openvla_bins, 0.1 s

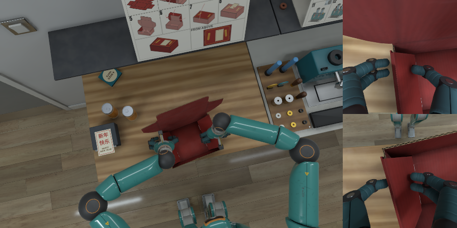R 204 118 1137, 3 38 93, -98 19 -4, 40, tips 0 -30 129, 12 28 131, -12 28 130. L -40 119 1139, -8 -25 97, 98 -19 3, 41, tips 0 30 129, 12 -27 130, -12 -28 130. Base. Camera 1193, 0 -18 -98

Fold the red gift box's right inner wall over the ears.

129 128 128 128 128 128 81 128 128 128 128 128 128 128 128 128 128 128 128 128 128 128 79 128 127 128 128 128 128 128 128 128 128 128 128
